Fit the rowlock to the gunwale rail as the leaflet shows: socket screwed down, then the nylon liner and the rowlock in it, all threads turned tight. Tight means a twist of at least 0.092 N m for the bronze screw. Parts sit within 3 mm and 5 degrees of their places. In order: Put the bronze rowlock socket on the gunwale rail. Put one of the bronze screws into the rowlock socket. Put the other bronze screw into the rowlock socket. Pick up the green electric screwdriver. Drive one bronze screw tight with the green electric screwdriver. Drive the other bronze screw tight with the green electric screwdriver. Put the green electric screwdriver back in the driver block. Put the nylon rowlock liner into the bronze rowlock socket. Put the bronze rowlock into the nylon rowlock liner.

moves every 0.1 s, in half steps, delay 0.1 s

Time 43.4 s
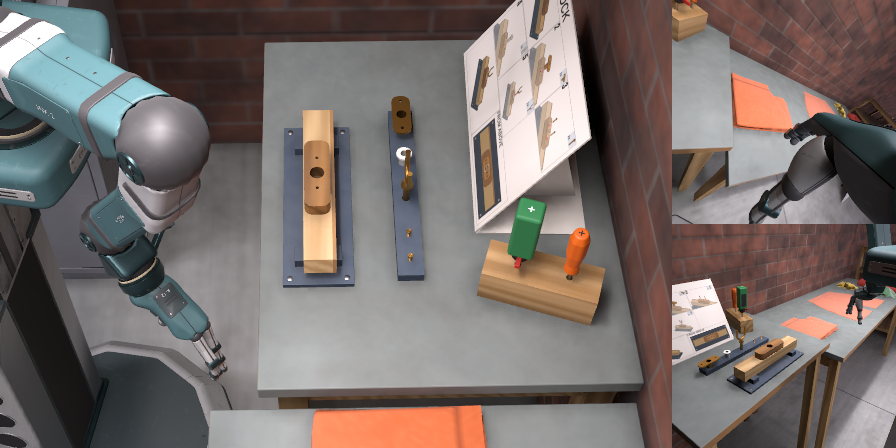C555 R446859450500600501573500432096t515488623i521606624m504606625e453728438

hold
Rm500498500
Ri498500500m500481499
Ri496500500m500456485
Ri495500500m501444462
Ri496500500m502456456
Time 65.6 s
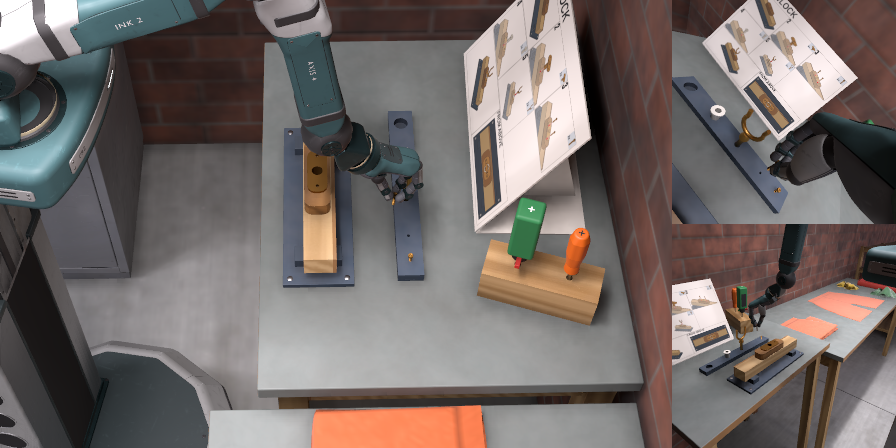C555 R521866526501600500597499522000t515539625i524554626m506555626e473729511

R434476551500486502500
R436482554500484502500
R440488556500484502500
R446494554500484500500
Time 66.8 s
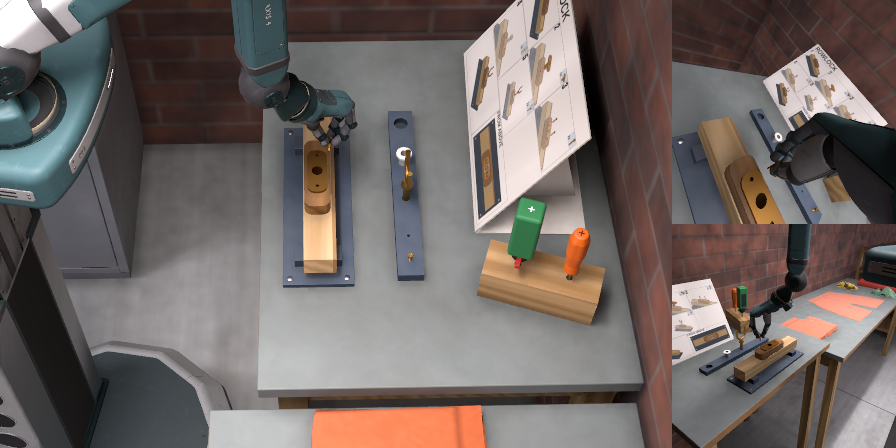C555 R495862549500600500589500545000t515539625i524554626m506555626e463721529

hold
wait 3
R486502501500498500500
R474506500498496500500
R472512500498496500500
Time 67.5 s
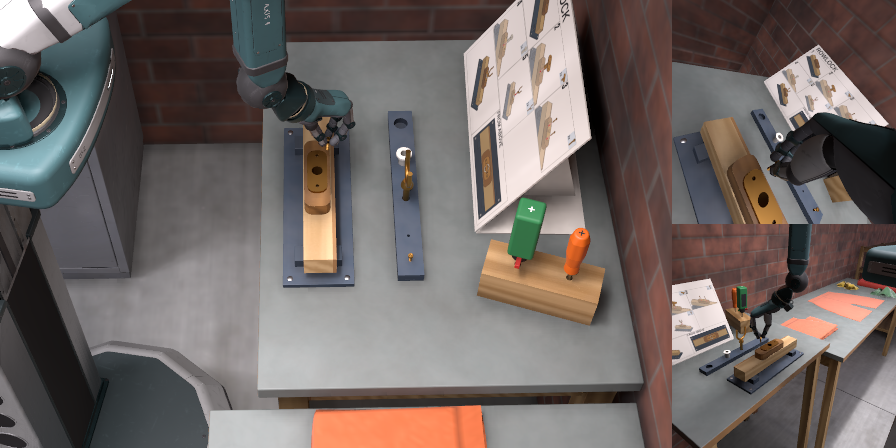C555 R494862550500600500589500546000t515539625i524554626m506555626e463721529

R478516500
R488516501500498502500
R496514500
R500514500500500500500
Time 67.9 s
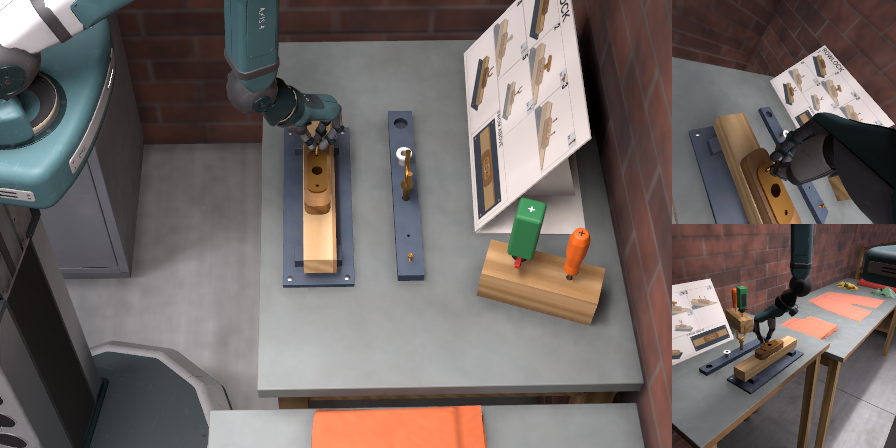C555 R490865550500600499588501548000t515539625i524554626m506555626e463724531

R498514500
R498514500
R498514498
R498512498
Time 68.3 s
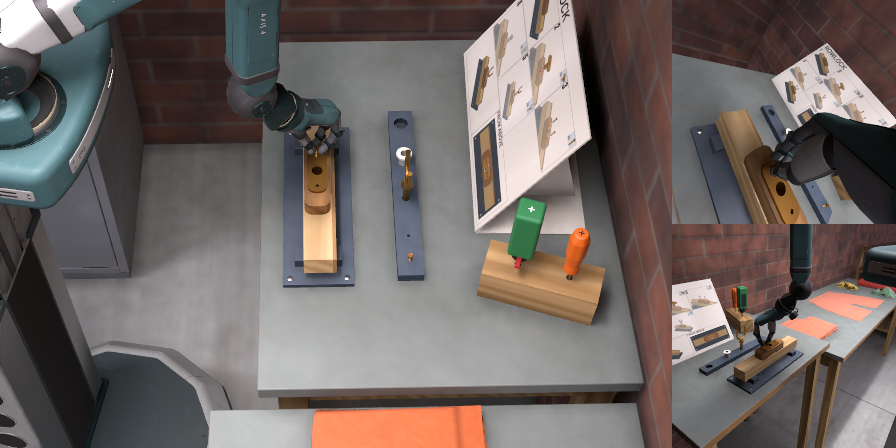C555 R490868550500600500588500547000t515539625i524554626m506555626e464727532

R498510498
R498506500
R498502500
hold
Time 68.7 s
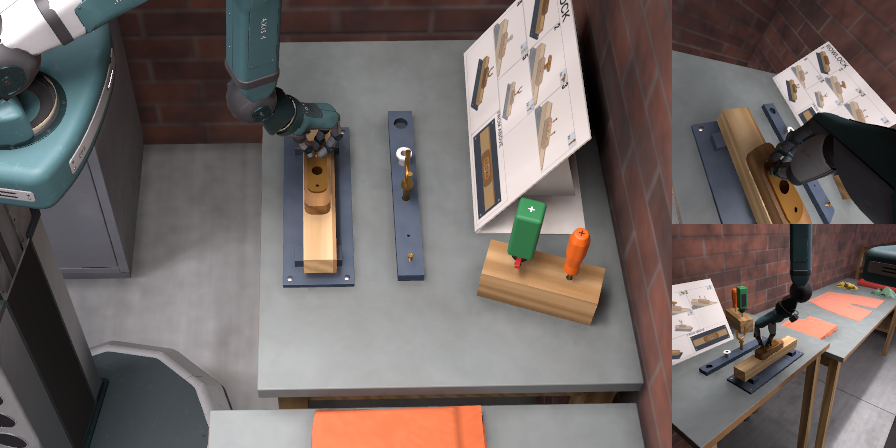C555 R489870549500600500588500547000t515539625i524553626m506555626e465729532

hold
Rt500502499
Rt500501500i500499500m500499500
Rt500499500i500501500m500501500
Rt500497500i500503500m500503500
Rt500495500i500506500m500506500
Rt500488499i501515500m500513499
Rt500490500i500511500m500513499
Rt500493500m500507500
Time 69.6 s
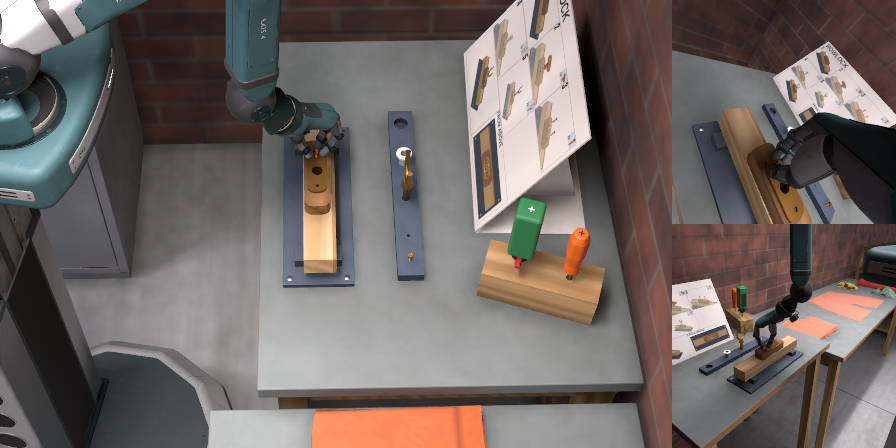C555 R489870549500600500588500547011t515534625i525559626m506561626e465729532

Rm500501500
R500500500i499500500m500498500
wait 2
R500496500
R502474496
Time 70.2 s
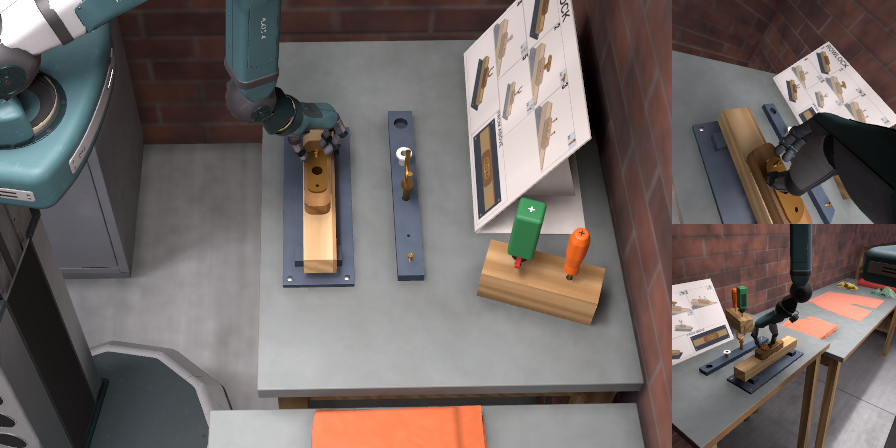C555 R489870549500600500588500547025t515527625i524567626m506567625e465729532

R507454486500504500500t500501500
R523458460500512500500
R539478431500520500500
R552496412500526500500
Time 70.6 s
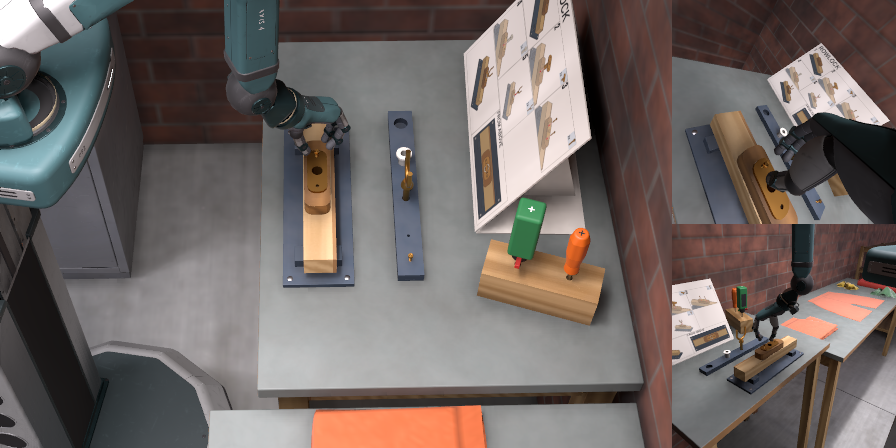C555 R491863546500600500590500544025t515527625i524567626m506567625e464722528

R557504404500528500500
R555508402500526500500
R555510402498526500500
R561518406498524500500
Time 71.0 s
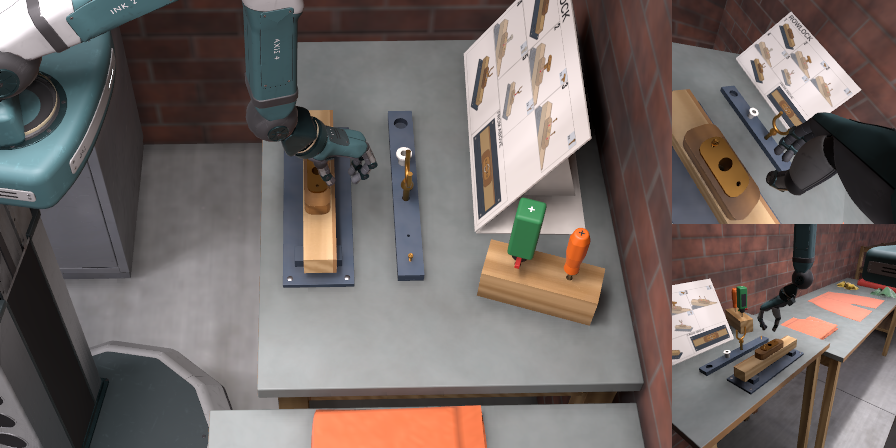C555 R502863528500600500596500527024t515528625i524567626m506567625e469722515

R568528417498520500500
R574544441500514498500
R577556463500510498500
R569558483
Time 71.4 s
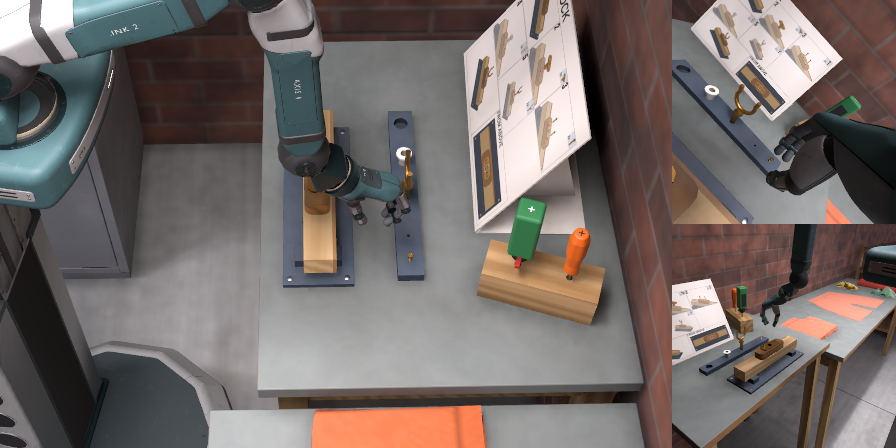C555 R516869512499600500599501512024t515528625i524567626m506567625e474729503

R559550492
R540536499
R524522500
R510510501500500500500
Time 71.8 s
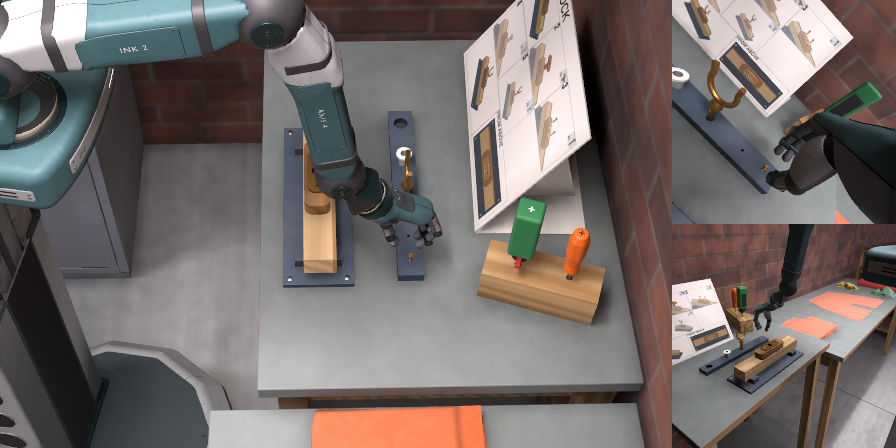C555 R528879510500600500599501510024t515528625i524567626m506567625e477741501

R504504500
hold
hold
hold
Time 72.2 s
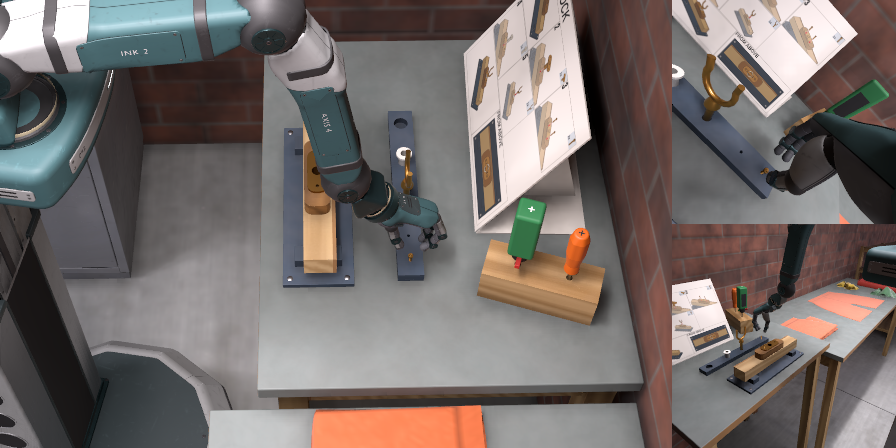C555 R529881510499600500599501510024t515528625i524567626m506567625e477743501

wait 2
R500514498
R500530498500502498500
R500536498
R500530500
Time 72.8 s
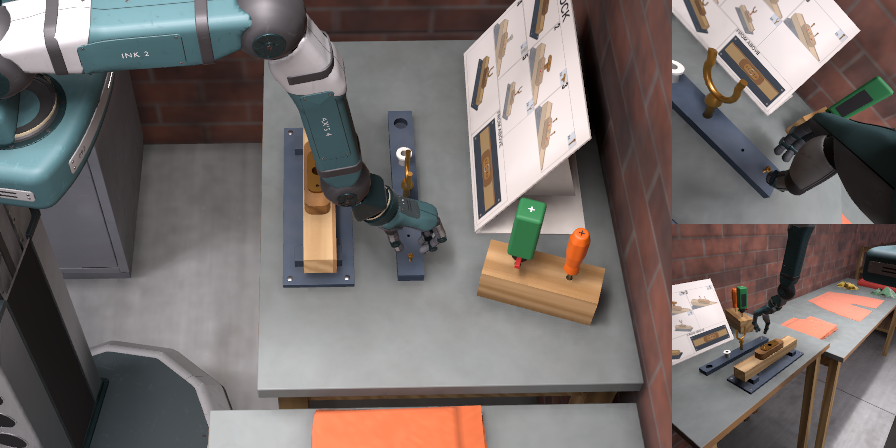C555 R529884510500600500600500510024t515528625i524567626m506567625e477746501

R500522500500500500500
R498518500
R500510500
hold
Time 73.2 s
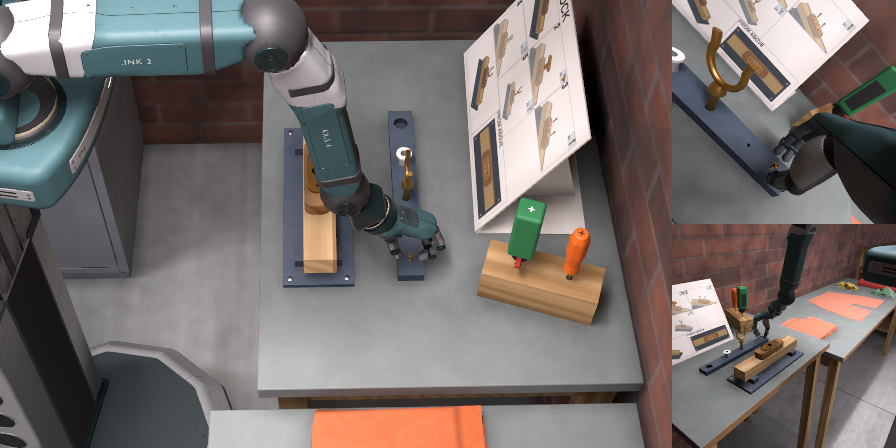C555 R530889510500600500600500510024t515528625i524567626m506567625e477751501

hold
hold
Rt500506500i500494500m500495500
hold
Ri500494500m500495500
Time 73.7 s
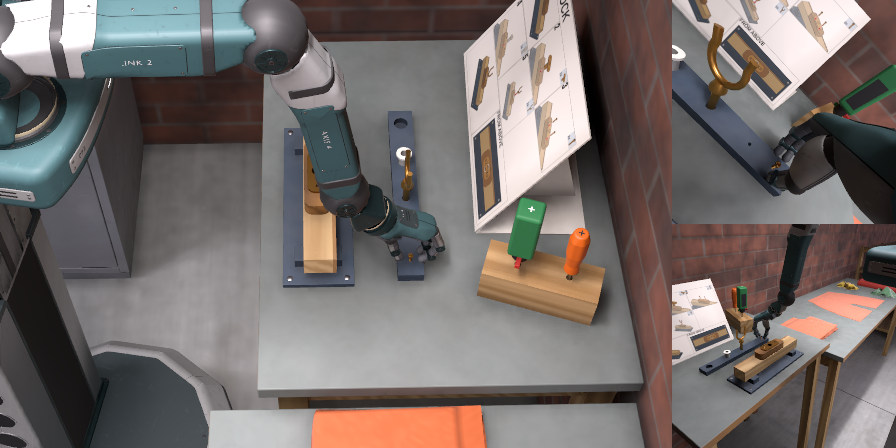C555 R529889510500600500600500510020t515530625i524564626m506565625e477752501

Rt500505500i500493500m500495500
Rt500505500i500494500m500495500
Rt500505500i500493500m500495500
Rt500505500i500493499m500495500
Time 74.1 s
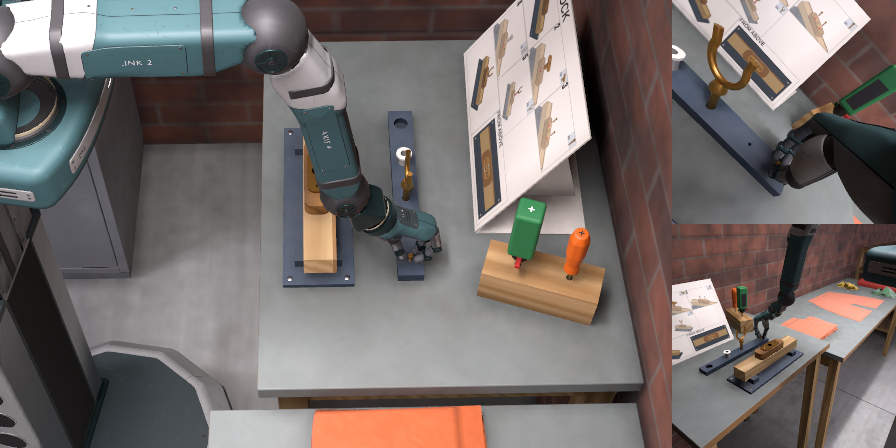C555 R529889510500600500600500510007t515536625i524556626m506559625e477752501

Rt500505500m500495500
Rt500501500m500499500
Rt500503499i500499500m500500499
hold
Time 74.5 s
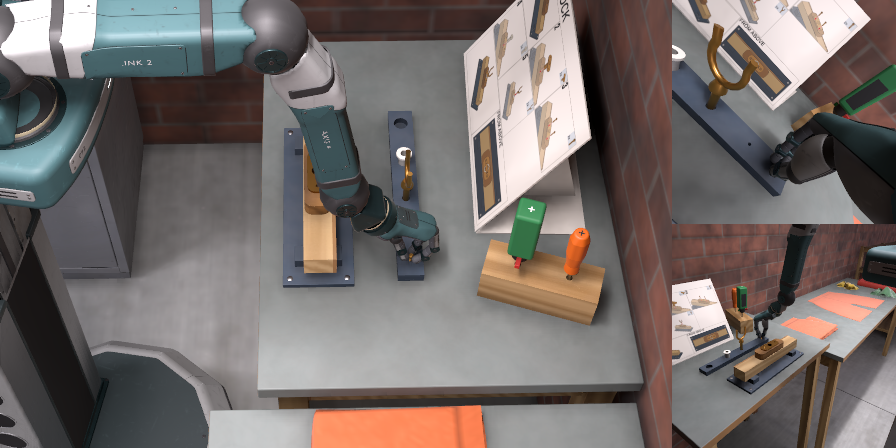C555 R529889510500600500600500510001t515538625i524551625m506556626e477752501

Rm500499499
hold
R500492500
R500478500
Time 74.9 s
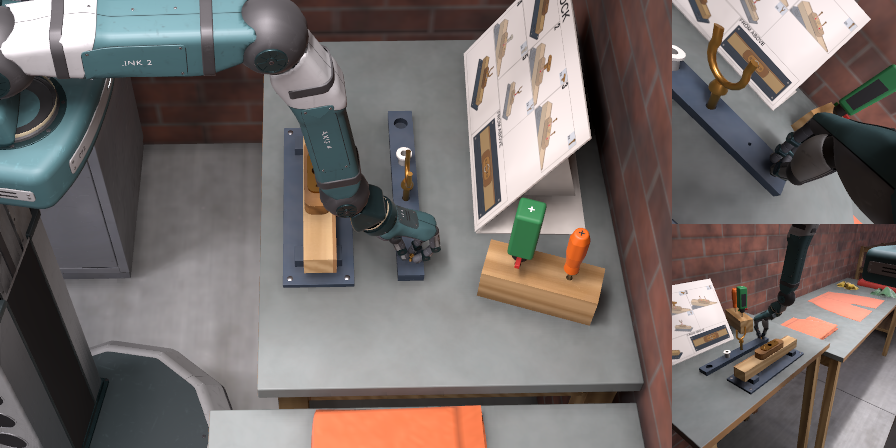C555 R529889510500600500600500510001t515539625i524552626m506557625e477752501

R496458500
R492438501
R482426505
R473418510500498500500
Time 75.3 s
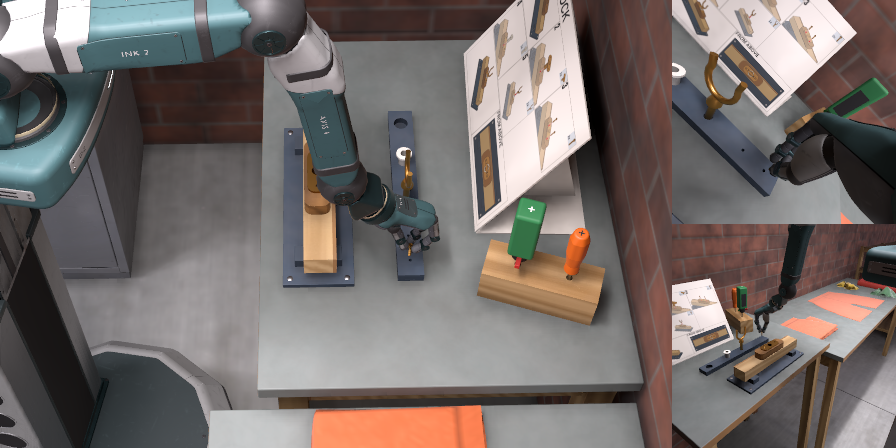C555 R528880510500600500600500510000t515539625i524552626m506557625e477744501

R462422521500494500500
R449436534500490500500
R438454548500488502500
R434468557500486502500
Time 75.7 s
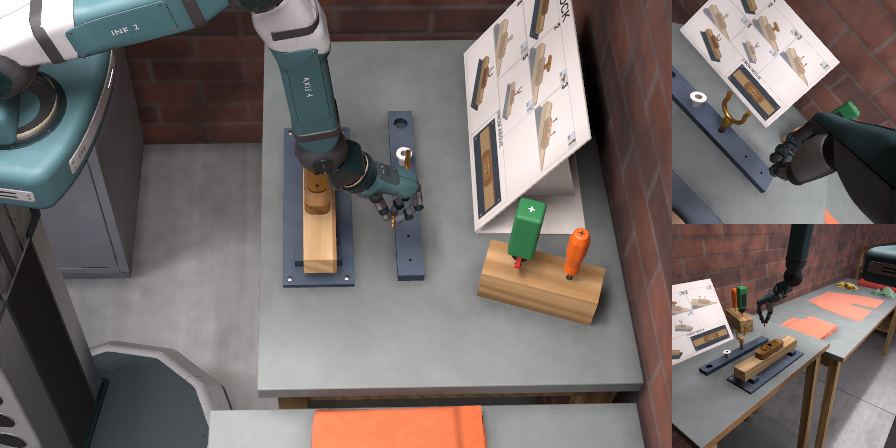C555 R519865515501600500599499514000t515539625i524552626m506557625e473728504

R434478559500484502500
R434486557500484500500
R436494554500484500500
R441502546500486500500
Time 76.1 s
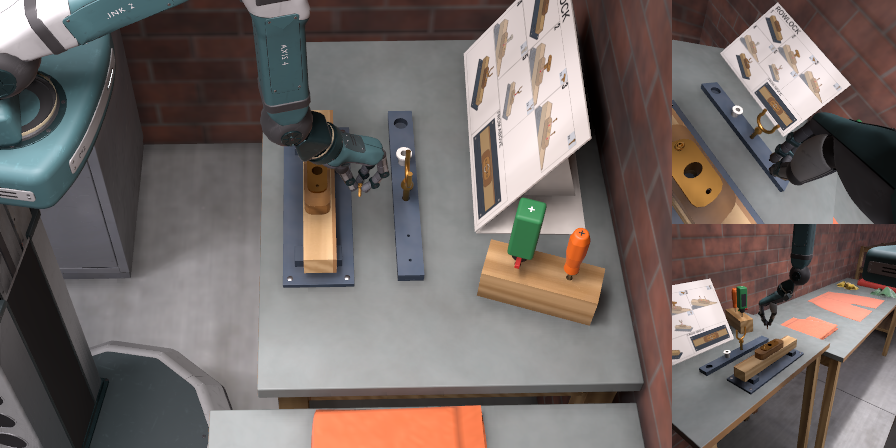C555 R506861527501600500597499525000t515539625i524552626m506557625e469721512

R449504538500488502500
R462506527500492502500
R477504516
R489502507500498500500
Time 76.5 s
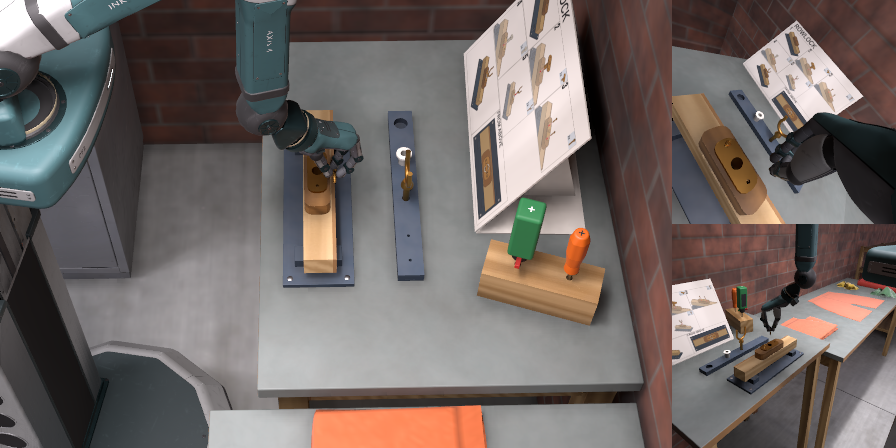C555 R496861533500600500594500533000t515539625i524552626m506557625e467720519

R498500504
hold
hold
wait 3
R486502501500498500500
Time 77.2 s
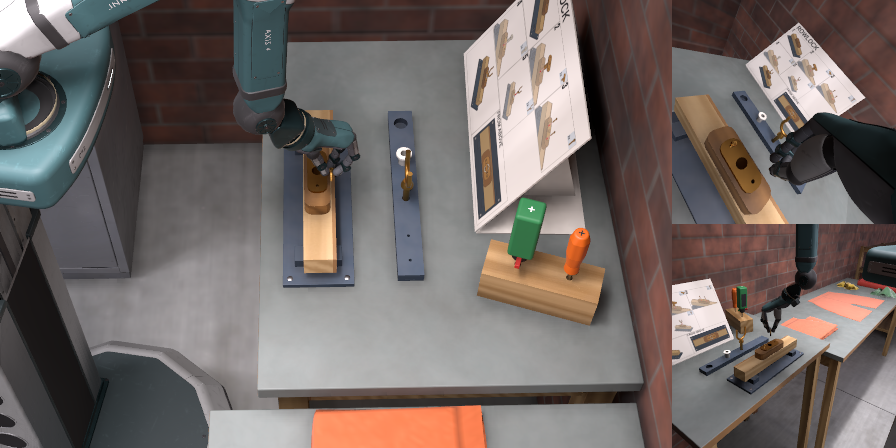C555 R496862534500600500594500533000t515539625i524552626m506557625e467721520

R472506502
R470512502500498500500
R478516502500498500500
R488516501
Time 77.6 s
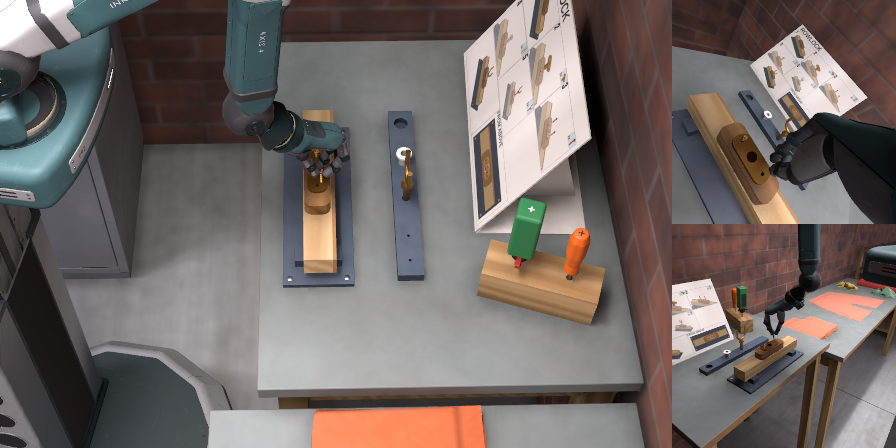C555 R491863534500600500594500535000t515539625i524552626m506557625e467722521

R496514500
R498514500
R500514500
R498514500
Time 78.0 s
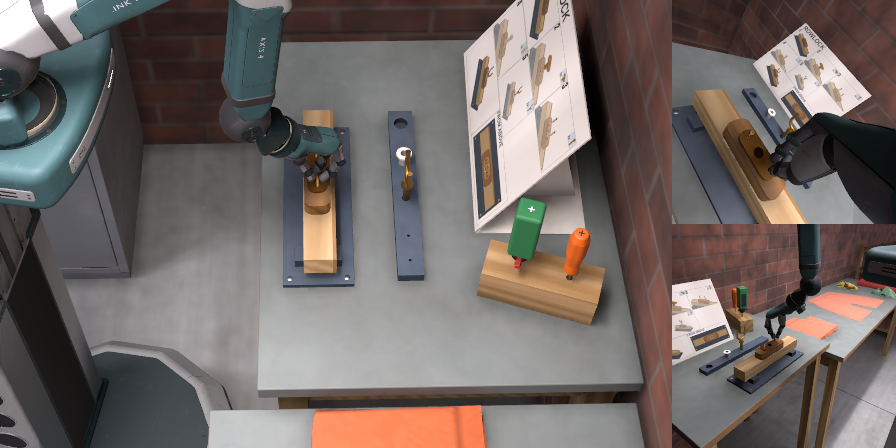C555 R490866534500600500594500535000t515539625i524552626m506557625e468725522

R498514498
R498514498
R500512498t501503499i499498499m500498499
R500506500t500502499m500499500
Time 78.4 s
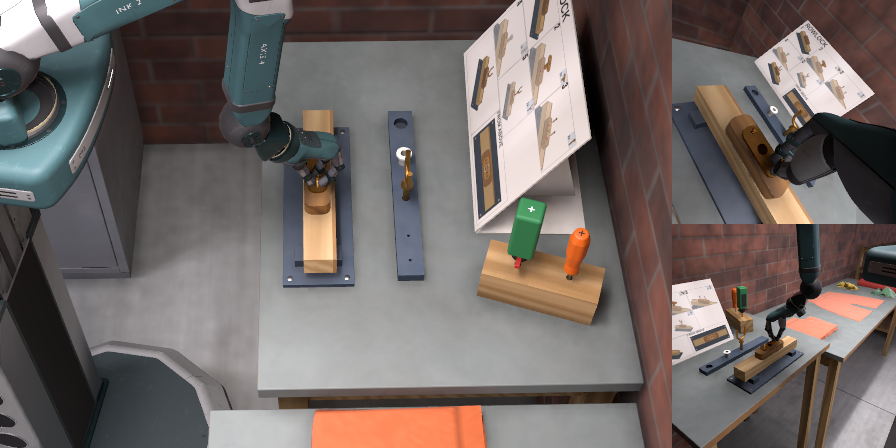C555 R490869534500600500594500535000t515540624i524551626m506556625e469728522

hold
hold
hold
Rt500498501i501503501m500503501
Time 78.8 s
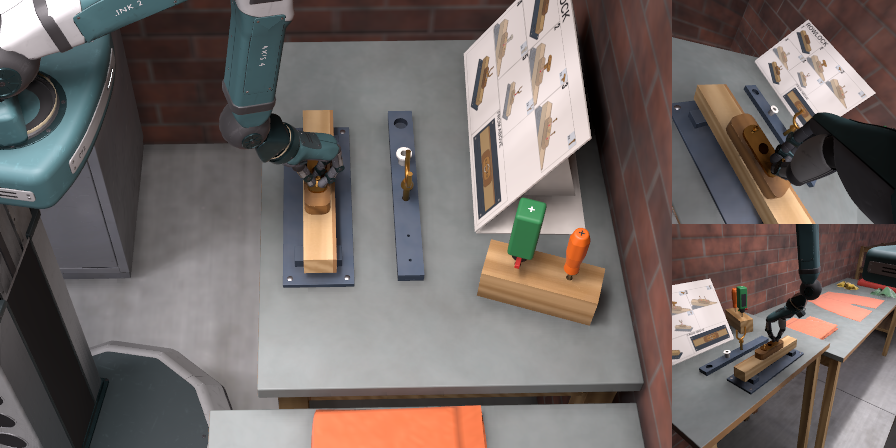C555 R490870534500600500594500535000t515541624i523551625m506555625e469729522

Rt500484502i502515502m501516502
Rt500468501i501535502m500529501
Rt500466500i502534500m500531499
Ri499521499
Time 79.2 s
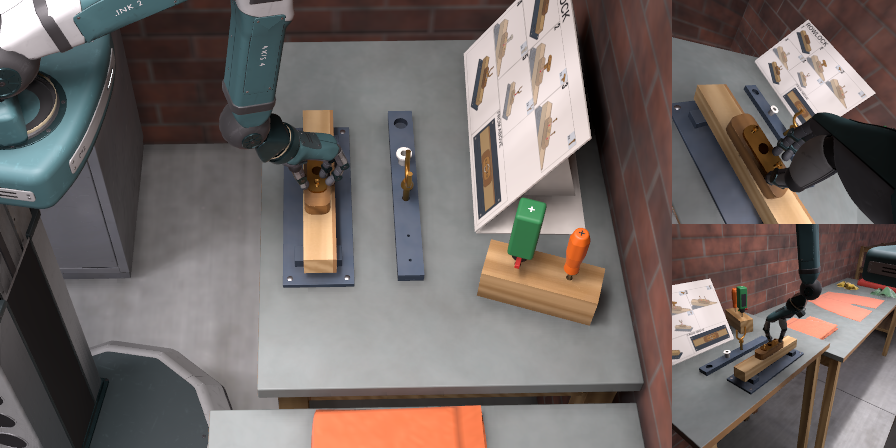C555 R490870534500600500594500535037t515521626i525572628m507575627e469729522

Ri498511498
hold
Ri499504499
hold
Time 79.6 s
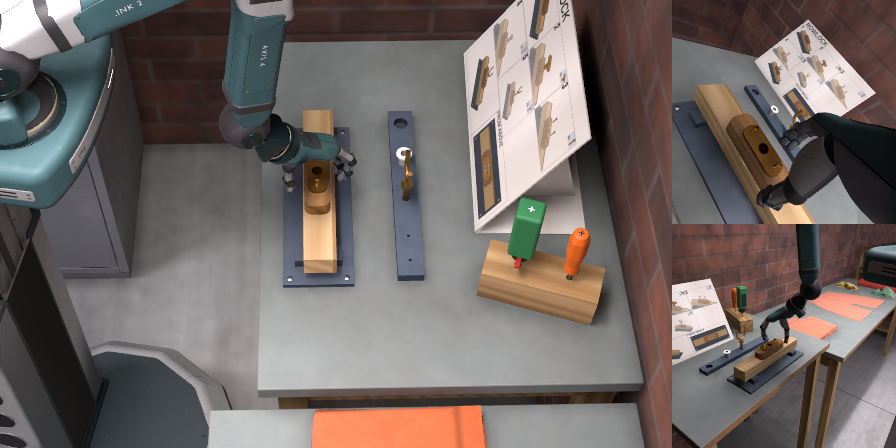C555 R490870534500600500594500535071t515504625i524589626m506590625e469729522

hold
R500484498
R504456496500502498500
R519436491503504490500
R541432481507508480500
